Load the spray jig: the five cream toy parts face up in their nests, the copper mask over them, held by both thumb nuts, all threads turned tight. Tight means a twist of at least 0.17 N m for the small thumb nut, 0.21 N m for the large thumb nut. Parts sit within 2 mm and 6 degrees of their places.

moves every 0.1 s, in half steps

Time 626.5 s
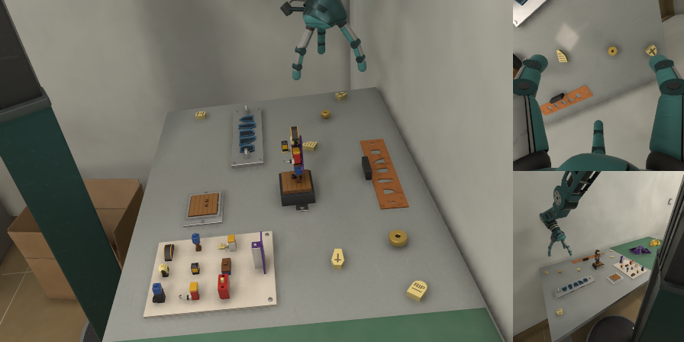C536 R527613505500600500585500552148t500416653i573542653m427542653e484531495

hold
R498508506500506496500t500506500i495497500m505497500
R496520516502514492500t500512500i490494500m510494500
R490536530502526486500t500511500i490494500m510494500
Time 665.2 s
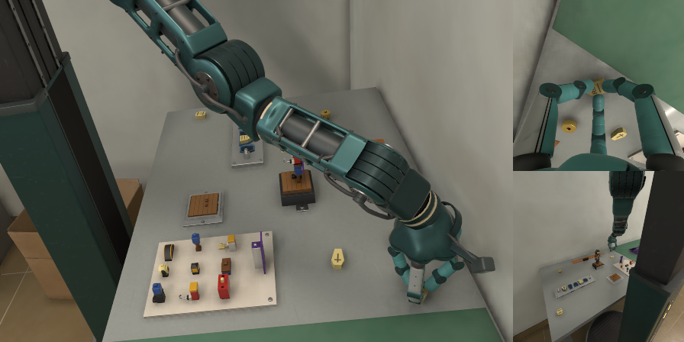C536 R544650370501600500400501493016t500483651i513507650m486508651e480573412

Rt500506498i492495497m511494495
Rt500507498i491495496m511494495
hold
hold
R499504503
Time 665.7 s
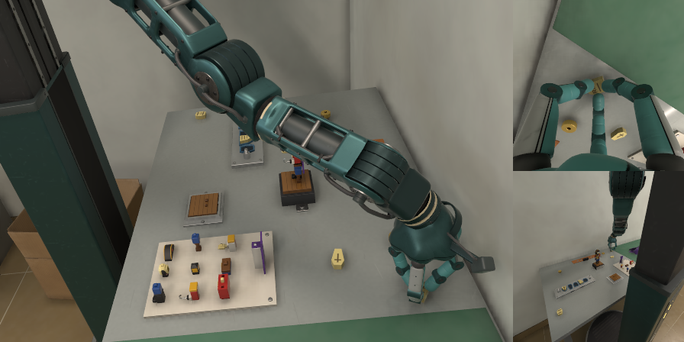C536 R544650370501600500400501493014t500483651i513507651m487508651e480573412

R499496503t500507497i490494495m511493494e501488502
R499482503e502472499
R498464501e502460499
R498450501e499460503
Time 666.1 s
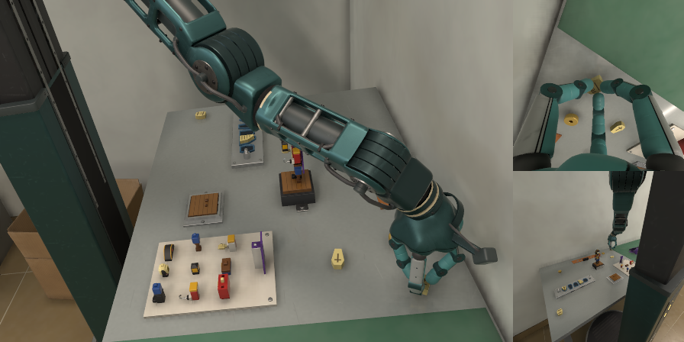C536 R544645371500600500400500493013t500482652i510506650m487507651e480568412

R498442501t500507497i495497497m509495495e496462505
R500448500t500505497i497498498m507496496e499460503
R500456500e500458500
R500458500e502456499
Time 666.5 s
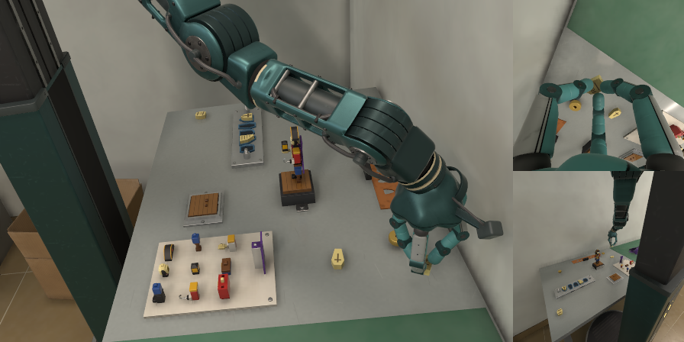C536 R544634371500600500400500493013t500482651i510506650m487507651e479560412

R500456500e500456500
R500456500e502456499
R500458500e502456499
R500458500e502456499
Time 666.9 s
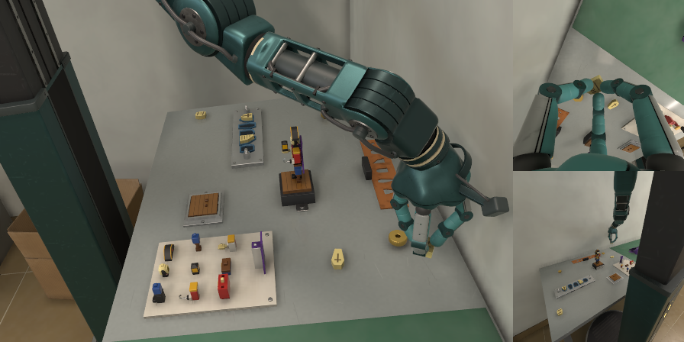C536 R544625371500600500400500493013t500482651i510506650m487507651e479550412

R500458500e502456499
R500458500e501456502
R500458500t500506497i496498497e501456502
R500464500m508495495e504454498
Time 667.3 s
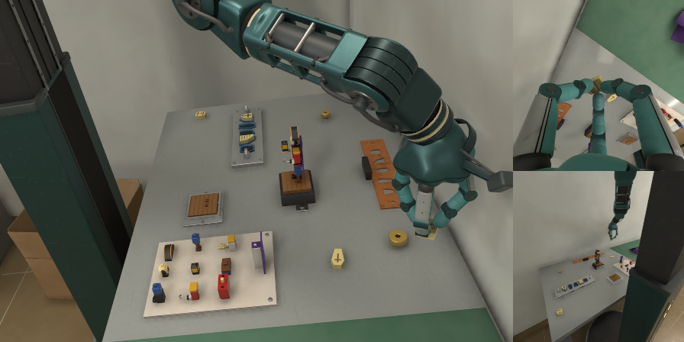C536 R544616371500600500400500493013t500482651i510506650m487507651e479541412

R500476500i495497497e505456497
Rt500507497e504476498
hold
R500500500
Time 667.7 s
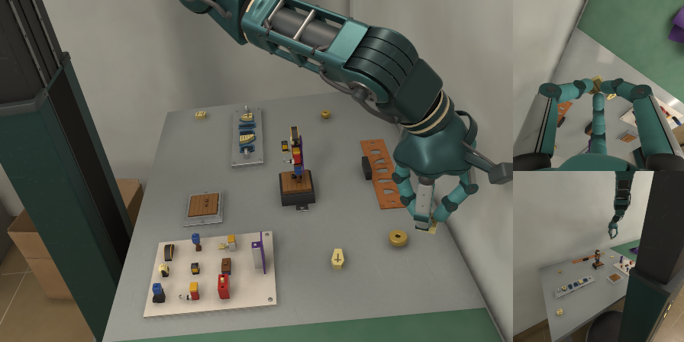C536 R544614371500600500400500493013t500482651i510506649m487507651e480535412

hold
hold
R481498498500498500500
R461496495500494500500
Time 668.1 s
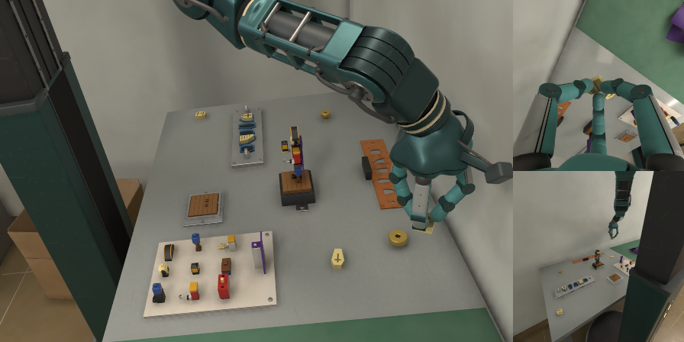C536 R543613370500600500400500493013t500482651i510506649m487507651e479537412

R436496494500480500500
R421494496500466500500
R417498500498450501500i494497497m509495495
R421500504497438499500t500509496i493496496m511494494
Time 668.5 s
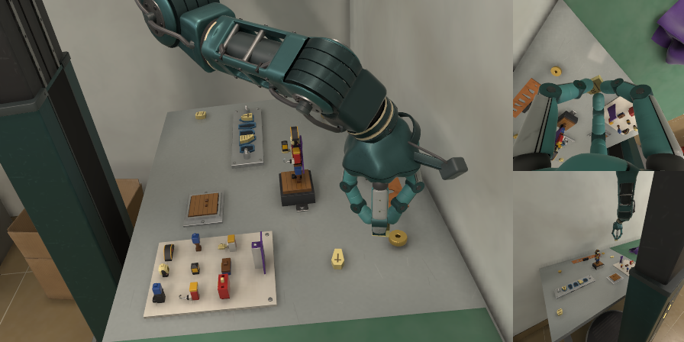C536 R528613370500600499405500470013t500482651i510506649m487507651e468546414

R427502511494430496500
R432504517487430493500
R439508525478432489500
R441510530471434488500
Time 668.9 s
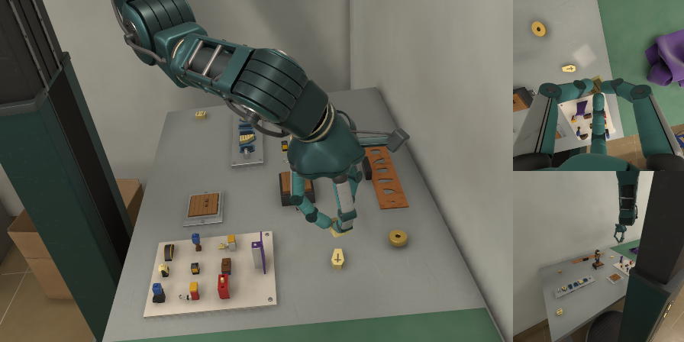C536 R512614374510599489436498423013t500482651i510506649m487507651e458554419

R444512536467436488500
R449514542462436488500
R454516546462436492500
R458516549463438499500
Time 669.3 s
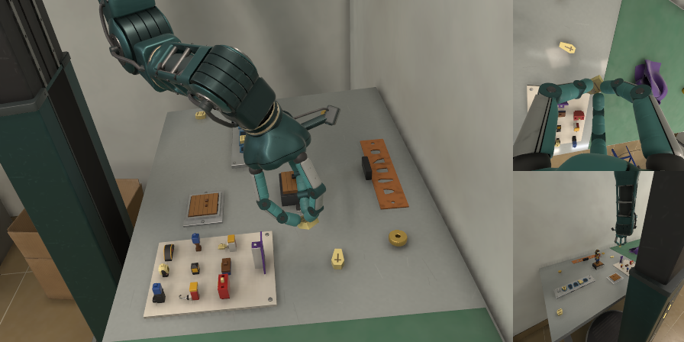C536 R502616381526593473471480406013t500482651i510506649m487507651e446563435

R462518553464438505500
R464518557467436510500
R466516560470436516500
R470516560473436518500
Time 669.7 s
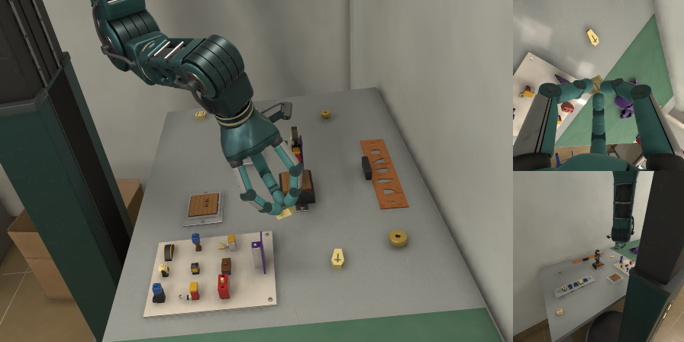C536 R495620393535587465517457411013t500482651i510506649m488507651e437567449

R471516562475436522500
R474516563477436521500
R477516564479436520500
R479514565479436520500
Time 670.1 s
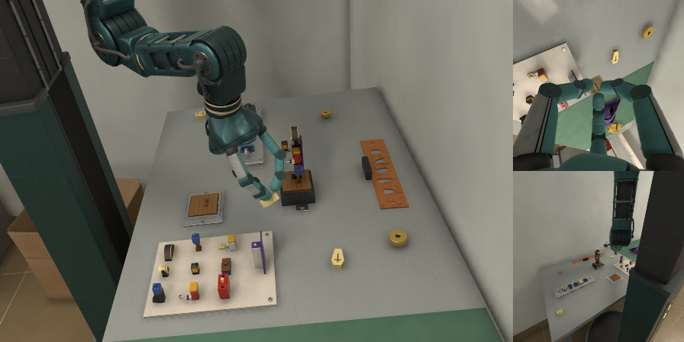C536 R488624408538587468566450444013t500482651i510506649m487507651e429568458

R482514566480436522500
R483514567481434521500
R485512566486434521500
R485512566486434521500
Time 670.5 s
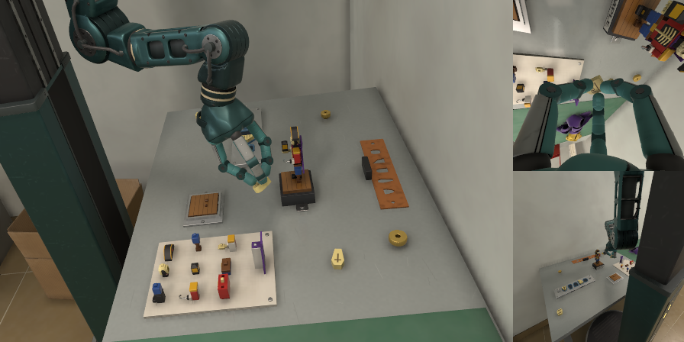C536 R485626421539588474588456483013t500482651i510506649m487507651e419567462

R487512567488432520500
R489512566489432519500
R489512566489432519500
R489512566492432520500
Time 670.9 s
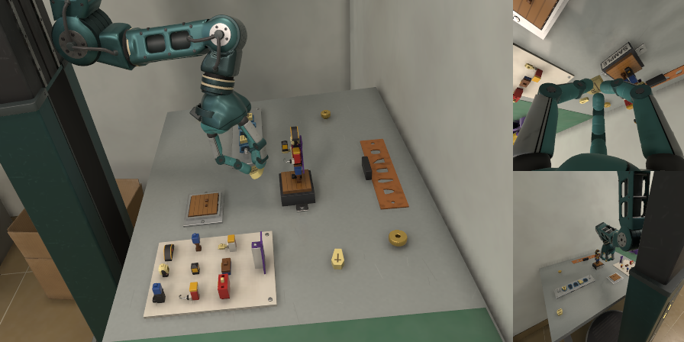C536 R482629437535593487588472538013t500482651i510506649m487507651e413566460

R491512565494432519500
R493512564494432519500
R494512566495432521500
R494512566495432521500
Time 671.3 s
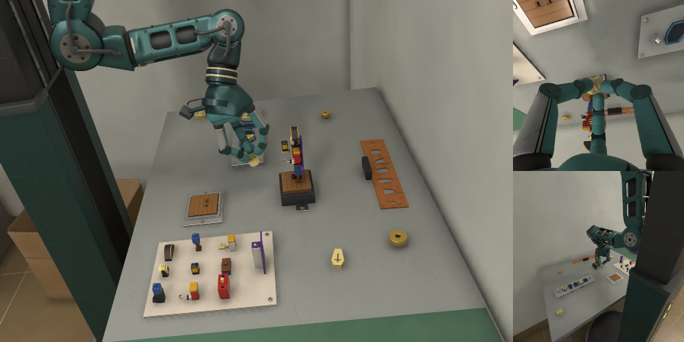C536 R480632451525597498561487578013t500482651i510506649m488507651e412566454

R494512566495430521500
R494512566496430522500
R495510565496432522500
R495512565494432519500
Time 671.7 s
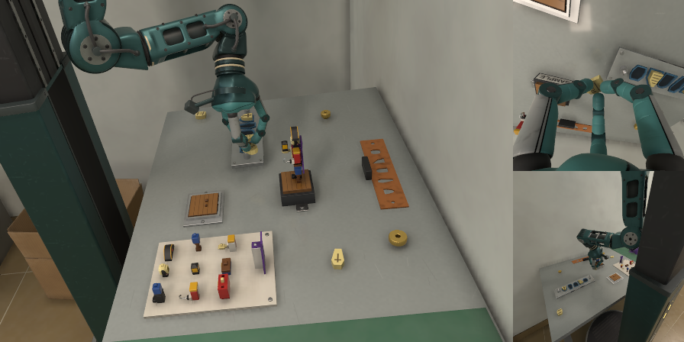C536 R478634466508600502516497599013t500482651i510506649m488507651e418566451

R495512568495430516500
R493512569496430513500
R495512568497430508500
R493514569499430503500
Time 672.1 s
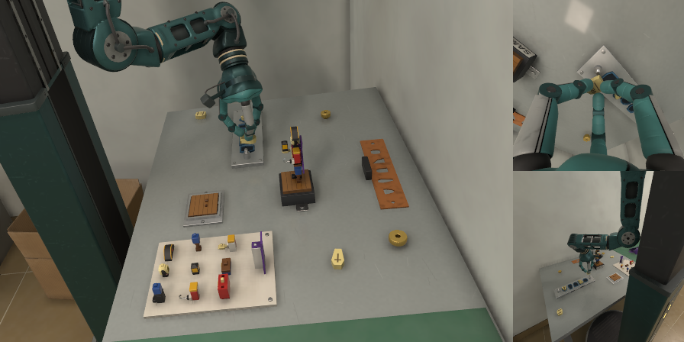C536 R477637480500600500464500593013t500482651i510506649m488507651e424567451

R493516573500434500500
R492518576502440499500
R492520576503456501500
R494520571503472501500
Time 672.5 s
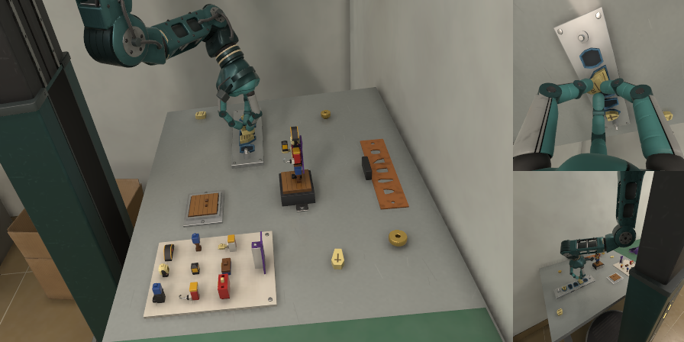C536 R475641496500600500431500573013t500482651i510506649m488507651e429568454

R494520555502486499500
R496518536500494500500
R499512516
hold
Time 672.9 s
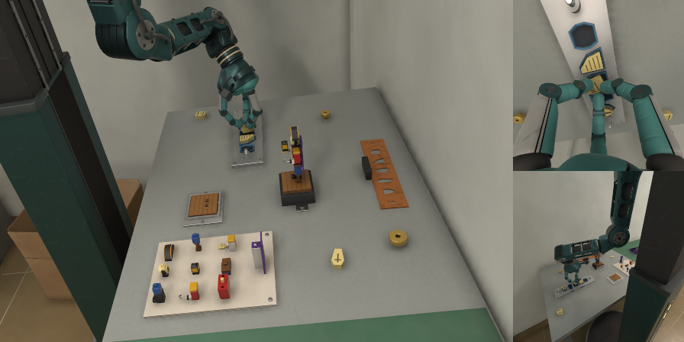C536 R475644503500600499428500569013t500482651i510506649m488507651e432568460

hold
hold
R500500500
R498500501500504500500
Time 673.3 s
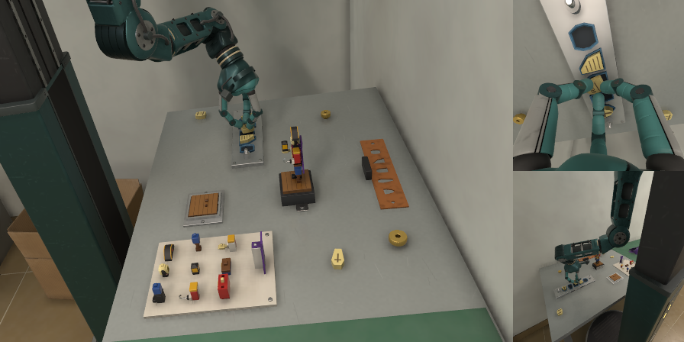C536 R475644503500600500428500569013t500482651i510506649m488507651e432568460

R497502504500514500500
R496502505500524500500
R496504505500528500500
R497504504500524500500
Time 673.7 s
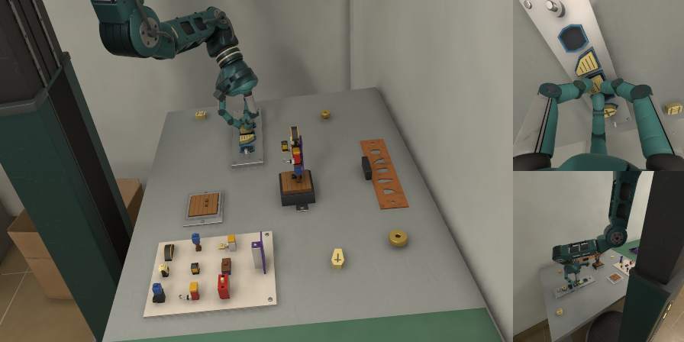C536 R474645504500600500441500581013t500482651i510506649m488507651e433567462

R498508501501514502500
R500508500
R500508500500502500500
R500508500
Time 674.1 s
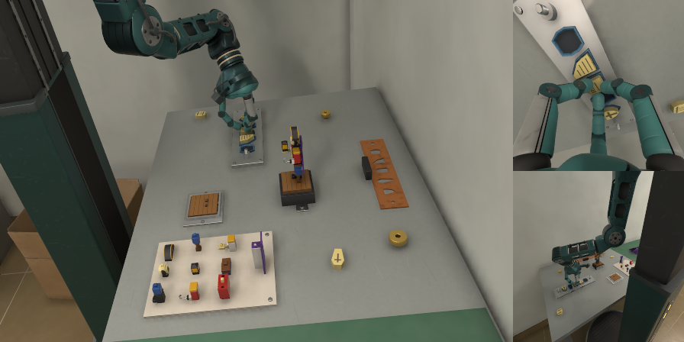C536 R474647504499600500445500583013t500482651i510506649m487507651e434567464

hold
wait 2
Rt500507497i495497497m509495495
Rt500501499i502501500m501499498
Rt500494501i509505503m493504501
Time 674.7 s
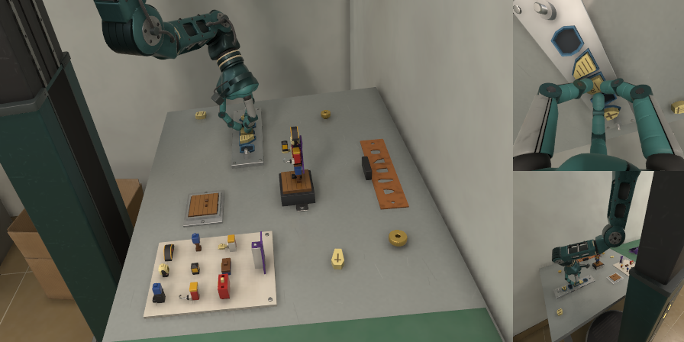C536 R474647504500600500445500583013t500482651i510506649m488507651e434567464

Rt500492501i512507503m490506501
Rt500492501m490506502
hold
hold
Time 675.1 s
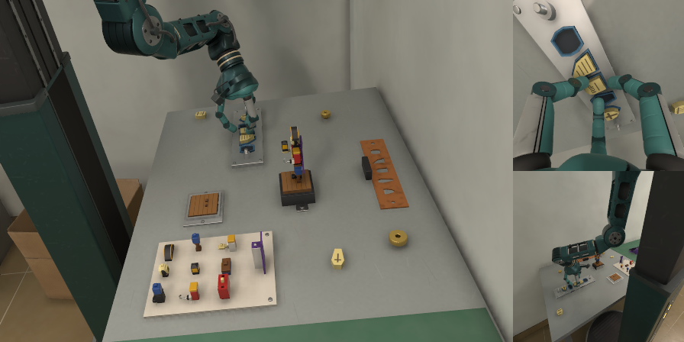C536 R473647504499600500445500583034t500475652i522512652m478513652e434567464

hold
Rt500499501
hold
R500494500t500498501
